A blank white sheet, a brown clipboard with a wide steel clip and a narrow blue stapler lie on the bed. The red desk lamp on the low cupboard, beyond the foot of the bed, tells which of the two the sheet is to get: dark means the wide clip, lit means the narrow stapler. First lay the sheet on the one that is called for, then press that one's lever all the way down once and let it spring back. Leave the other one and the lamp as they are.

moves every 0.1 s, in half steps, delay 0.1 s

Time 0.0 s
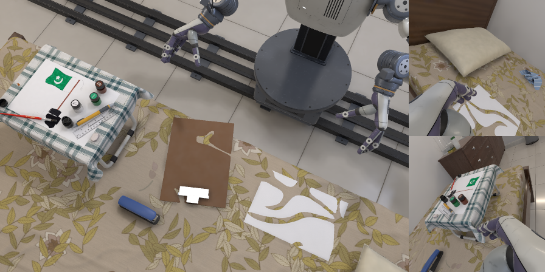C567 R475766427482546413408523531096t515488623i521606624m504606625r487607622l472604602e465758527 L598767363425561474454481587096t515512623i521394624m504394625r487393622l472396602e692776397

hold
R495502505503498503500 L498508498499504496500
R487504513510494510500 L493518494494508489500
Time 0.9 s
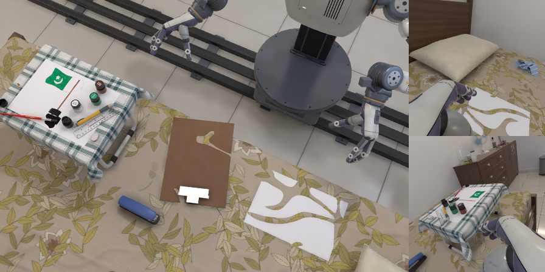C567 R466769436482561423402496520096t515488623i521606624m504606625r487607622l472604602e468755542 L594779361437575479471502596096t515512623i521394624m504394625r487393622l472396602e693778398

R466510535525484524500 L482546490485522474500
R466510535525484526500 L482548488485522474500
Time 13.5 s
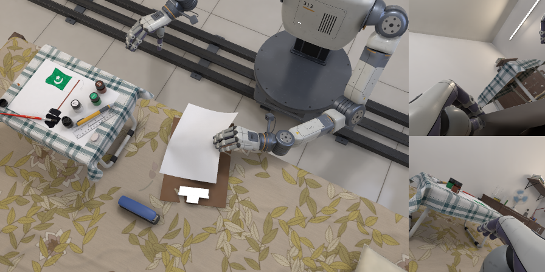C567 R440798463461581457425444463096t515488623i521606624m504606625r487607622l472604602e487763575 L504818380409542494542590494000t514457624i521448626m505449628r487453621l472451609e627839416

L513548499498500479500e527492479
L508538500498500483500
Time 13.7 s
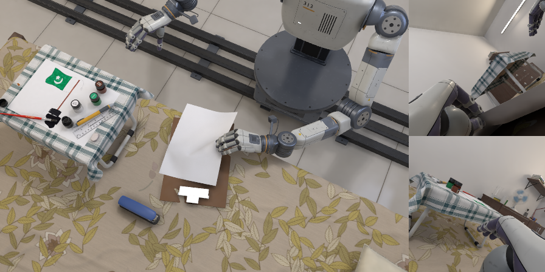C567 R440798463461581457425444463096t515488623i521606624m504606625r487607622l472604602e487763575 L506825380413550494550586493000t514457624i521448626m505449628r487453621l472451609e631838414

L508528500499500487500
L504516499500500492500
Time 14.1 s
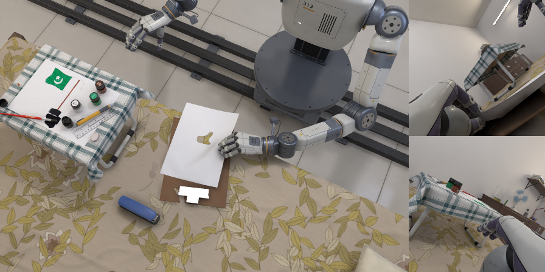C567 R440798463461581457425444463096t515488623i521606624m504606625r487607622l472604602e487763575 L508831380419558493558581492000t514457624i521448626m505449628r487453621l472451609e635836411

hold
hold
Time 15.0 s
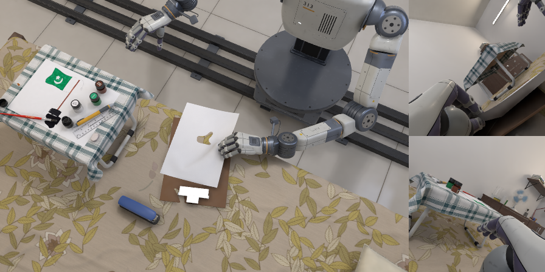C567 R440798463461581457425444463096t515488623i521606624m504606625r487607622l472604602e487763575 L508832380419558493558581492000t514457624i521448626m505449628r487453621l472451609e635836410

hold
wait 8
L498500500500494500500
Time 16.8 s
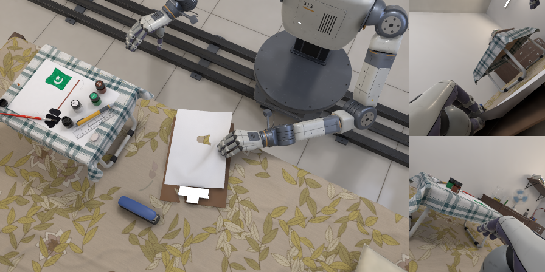C567 R440798463461581457425444463096t515488623i521606624m504606625r487607622l472604602e487763575 L508831379421558478559581503000t514456624i521448626m505449628r487453621l472451609e636839414

hold
hold
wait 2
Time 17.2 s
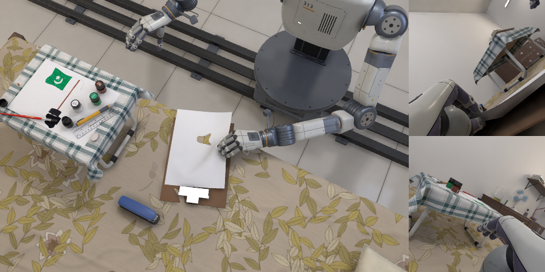C567 R440798463461581457425444463096t515488623i521606624m504606625r487607622l472604602e487763575 L508831379421558478559581503000t514456624i521448626m505449628r487453621l472451609e636839414

hold
hold
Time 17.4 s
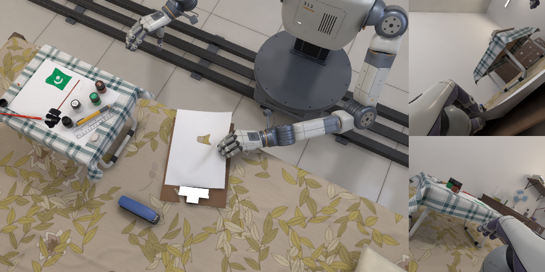C567 R440798463461581457425444463096t515488623i521606624m504606625r487607622l472604602e487763575 L508831379421558478559581503000t514456624i521448626m505449628r487453621l472451609e636839414

hold
hold
hold
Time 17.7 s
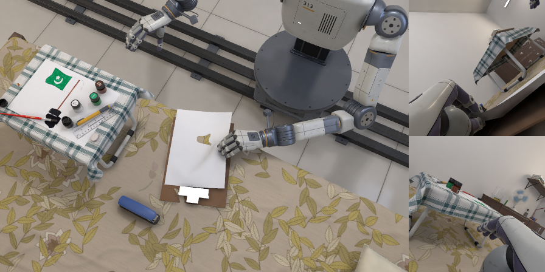C567 R440798463461581457425444463096t515488623i521606624m504606625r487607622l472604602e487763575 L508831379421558478559581503000t514456624i521448626m505449628r487453621l472451609e636839414

hold
hold
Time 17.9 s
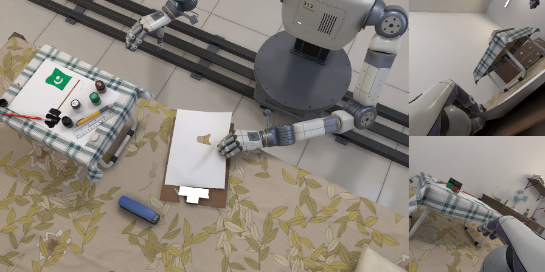C567 R440798463461581457425444463096t515488623i521606624m504606625r487607622l472604602e487763575 L508831379421558478559581503000t514456624i521448626m505449628r487453621l472451609e636839414

hold
hold
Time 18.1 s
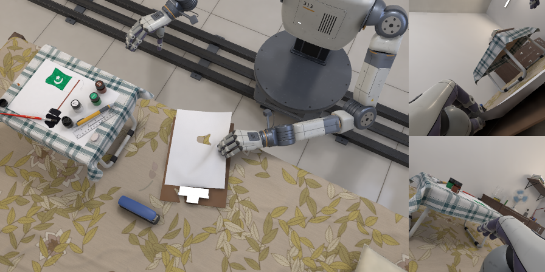C567 R440798463461581457425444463096t515488623i521606624m504606625r487607622l472604602e487763575 L508831379421558478559581503000t514456624i521448626m505449628r487453621l472451609e636839414

hold
hold
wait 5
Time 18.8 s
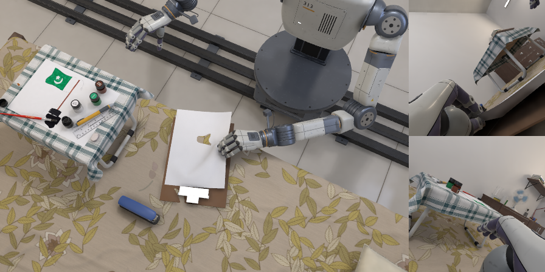C567 R440798463461581457425444463096t515488623i521606624m504606625r487607622l472604602e487763575 L508831379421558478559581503000t514456624i521448626m505449628r487453621l472451609e636839414

hold
hold
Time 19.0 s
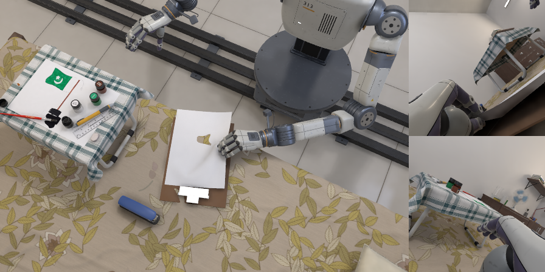C567 R440798463461581457425444463096t515488623i521606624m504606625r487607622l472604602e487763575 L508831379421558478559581503000t514456624i521448626m505449628r487453621l472451609e636839414

hold
hold
hold
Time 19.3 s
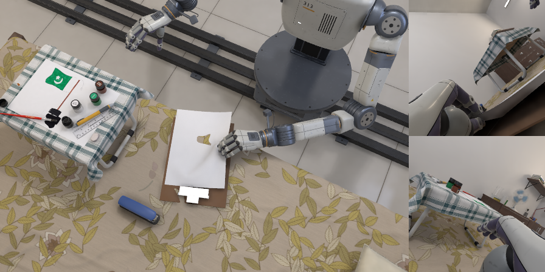C567 R440798463461581457425444463096t515488623i521606624m504606625r487607622l472604602e487763575 L508831379421558478559581503000t514456624i521448626m505449628r487453621l472451609e636839414

hold
hold
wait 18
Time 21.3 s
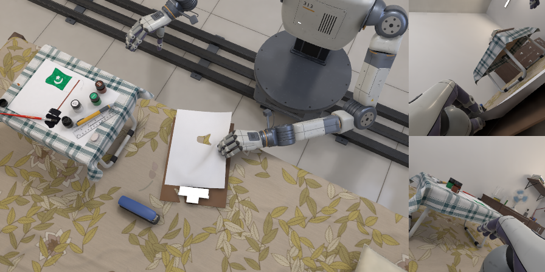C567 R440798463461581457425444463096t515488623i521606624m504606625r487607622l472604602e487763575 L508831379421558478559581503000t514456624i521448626m505449628r487453621l472451609e636839414

hold
hold
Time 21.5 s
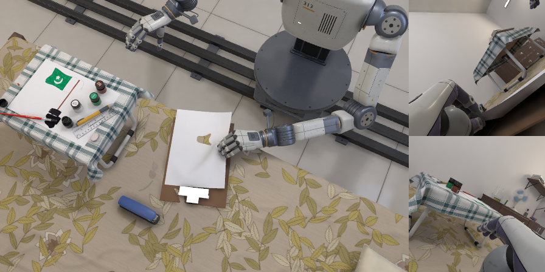C567 R440798463461581457425444463096t515488623i521606624m504606625r487607622l472604602e487763575 L508831379421558478559581503000t514456624i521448626m505449628r487453621l472451609e636839414

hold
hold
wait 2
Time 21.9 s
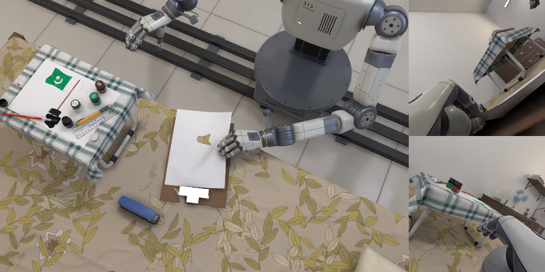C567 R440798463461581457425444463096t515488623i521606624m504606625r487607622l472604602e487763575 L508831379421558478559581503000t514456624i521448626m505449628r487453621l472451609e636839414

hold
hold
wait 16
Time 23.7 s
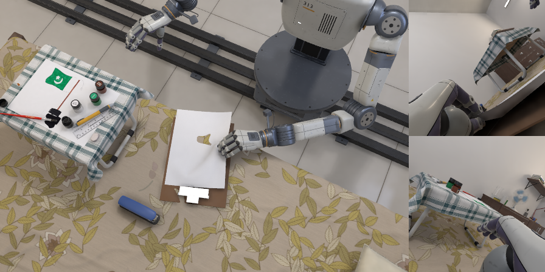C567 R440798463461581457425444463096t515488623i521606624m504606625r487607622l472604602e487763575 L508831379421558478559581503000t514456624i521448626m505449628r487453621l472451609e636839414

hold
hold
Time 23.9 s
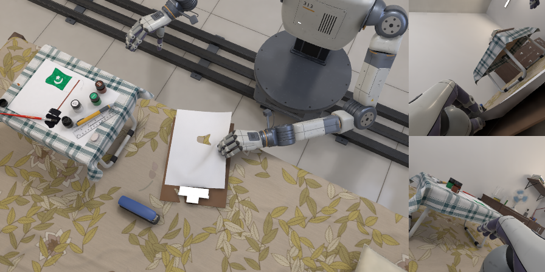C567 R440798463461581457425444463096t515488623i521606624m504606625r487607622l472604602e487763575 L508831379421558478559581503000t514456624i521448626m505449628r487453621l472451609e636839414

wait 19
Rt505503501i500503499
Rt534524502i501513494m500508499r500503499
Rt557554489i503522488m500522494r499512496l498504497
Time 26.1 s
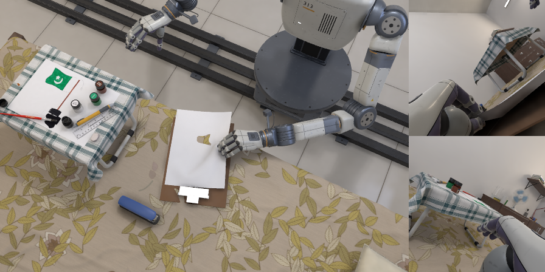C567 R440798463461581457425444463096t516489623i521606624m504606625r487607622l472604602e487763575 L508831379421558478559581503000t514456624i521448626m505449628r487453621l472451609e636839414

Rt551579468i505531477m500535486r497524488l494507495
Rt513586454i504525480m500531484r496527484l491513489
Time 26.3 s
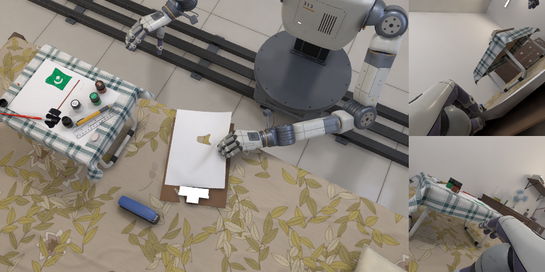C567 R440798463461581457425444463091t551511624i522618619m504617624r487611620l472605602e487763575 L508831379421558478559581503000t514456624i521448626m505449628r487453621l472451609e636839414

Rt485564462m501520487l491515486
Rt479535477i501506494m501511490r498510492l494511489
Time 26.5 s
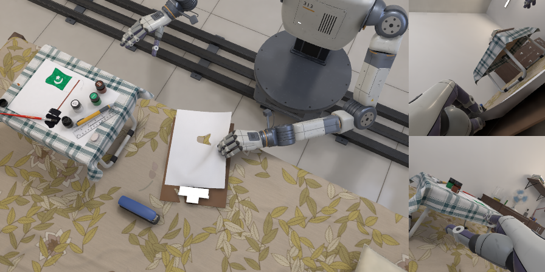C567 R440798463461581457425444463055t578569596i525636605m504641613r485630610l467609599e487763575 L508831379421558478559581503000t514456624i521448626m505449628r487453621l472451609e636839414

Rt489511493i499498502m500505495r499504496l497505494
Rt496494506i494477518m499481513r500493505l498502498
